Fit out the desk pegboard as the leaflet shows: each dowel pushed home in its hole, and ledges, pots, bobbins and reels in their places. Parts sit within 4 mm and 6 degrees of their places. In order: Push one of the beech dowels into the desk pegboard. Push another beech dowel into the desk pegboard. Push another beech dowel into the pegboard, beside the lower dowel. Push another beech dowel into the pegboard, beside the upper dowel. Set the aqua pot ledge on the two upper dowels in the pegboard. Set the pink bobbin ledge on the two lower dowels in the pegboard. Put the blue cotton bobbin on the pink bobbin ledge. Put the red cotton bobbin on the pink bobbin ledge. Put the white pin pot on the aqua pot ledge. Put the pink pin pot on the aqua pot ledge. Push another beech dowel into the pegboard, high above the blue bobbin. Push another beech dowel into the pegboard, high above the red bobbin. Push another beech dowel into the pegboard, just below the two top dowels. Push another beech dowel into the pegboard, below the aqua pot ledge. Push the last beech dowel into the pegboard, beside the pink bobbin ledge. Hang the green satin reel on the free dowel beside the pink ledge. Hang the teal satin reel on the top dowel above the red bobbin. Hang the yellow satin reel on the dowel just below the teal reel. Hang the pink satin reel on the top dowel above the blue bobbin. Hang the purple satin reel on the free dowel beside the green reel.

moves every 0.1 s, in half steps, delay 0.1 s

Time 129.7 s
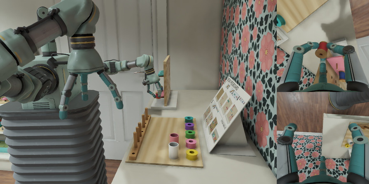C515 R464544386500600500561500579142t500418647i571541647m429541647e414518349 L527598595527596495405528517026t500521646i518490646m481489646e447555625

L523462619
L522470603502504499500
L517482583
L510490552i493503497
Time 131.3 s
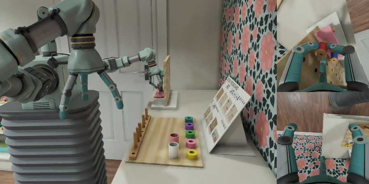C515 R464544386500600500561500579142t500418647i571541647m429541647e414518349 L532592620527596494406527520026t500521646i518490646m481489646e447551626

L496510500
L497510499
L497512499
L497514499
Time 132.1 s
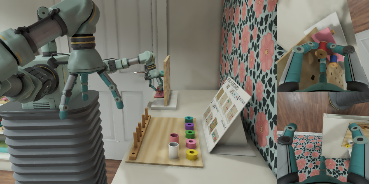C515 R464544386500600500561500579142t500418647i571541647m429541647e414518349 L532597621528596495406528520026t500521646i518490646m481489646e446553627

L499524498
hold
Lt500494497i491503496m510505495
Lt500492497i489504495m513507494
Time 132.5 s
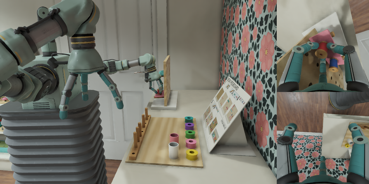C515 R464544386500600500561500579142t500418647i571541647m429541647e414518349 L532601621528596495406528520026t500521645i518490646m481489646e445555626

Li488505495
Lt500492497
Lm514507494
Lt500496498i494502497m507504497
Lt500501500i500500501m501500500
Lt500502500i501499500m499499500
Lt500503500i502499500m498499500
Lt500503500i503498500m497498500
Lt500508500i508495500m493496500
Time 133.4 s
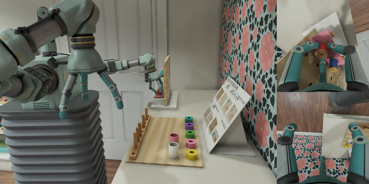C515 R464544386500600500561500579142t500418647i571541647m429541647e414518349 L532601621528596495406528520029t500522645i519489646m479488646e445555626

Lt500513501i512493500m489493500
Lt500512501
hold
Li503498500
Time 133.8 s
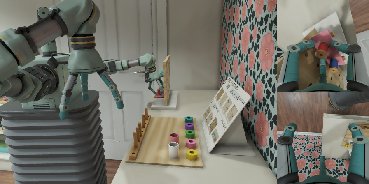C515 R464544386500600500561500579142t500418647i571541647m429541647e414518349 L532601621528596495406528520053t500535646i530483646m470482646e445555626

hold
Lt500501500
L496492500
L494482501
L487468498
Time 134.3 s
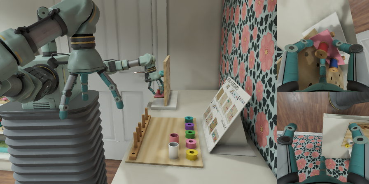C515 R464544386500600500561500579142t500418647i571541647m429541647e414518349 L532601621528596495406528520059t500538646i532481646m468481646e445555626

L480450491
L472442473500502500500
L466438448
L464448417500504500500
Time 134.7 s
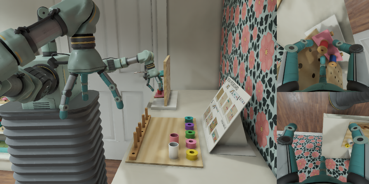C515 R464544386500600500561500579142t500418647i571541647m429541647e414518349 L529594619528596495406529520059t500538646i532481646m468481646e444552628

L466460390502504499500
L474476371501506502500
L483490359501506502500
L492504355500506504500
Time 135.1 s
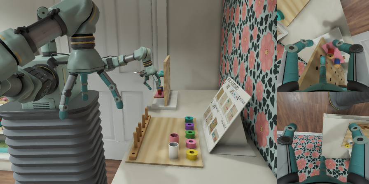C515 R464544386500600500561500579142t500418647i571541647m429541647e414518349 L524588601528596495407529522059t500538646i532481646m468481646e443549628

L501512355500506507500
L508518355498506513500
L514522356498506515500e602524429
L517524357497506518500
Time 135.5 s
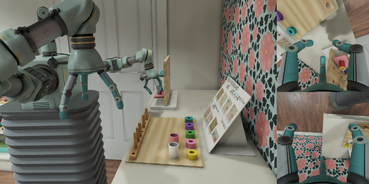C515 R464544386500600500561500579142t500418647i571541647m429541647e414518349 L524590577523597494406524525059t500538646i532481646m468481646e453551623

L518526359497506518500
L518526359497506518500
L518528359499508517500
L518526359498508515500
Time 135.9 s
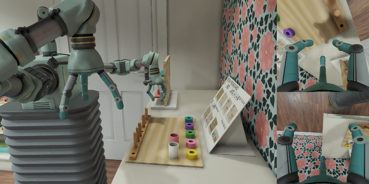C515 R464544386500600500561500579142t500418647i571541647m429541647e414518349 L527595554513599492405515528059t500538646i532481646m468481646e469554609

L517526357498506513500e579516391
L515522358497506511500e572518387
L512520357497506507500
L509518357498506504500
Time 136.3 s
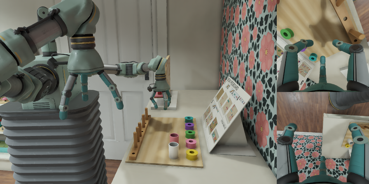C515 R464544385500600500561500579142t500418647i571541647m429541647e414518349 L529599531505599491406507532059t500538646i532481646m468481646e483556592

L507516356498506501500
L504512355498506497500e543514381
L502510356497504495500e534518379
L499508356497504490500
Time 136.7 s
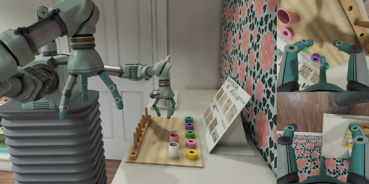C515 R464544385500600500561500579142t500418647i571541647m429541647e414518349 L530602507504599490407507535059t500538646i532481646m468481646e491557574

L498506357497504488500
L498504357498504485500
L495504356498504480500e507514377
L495504356498504478500e499516374
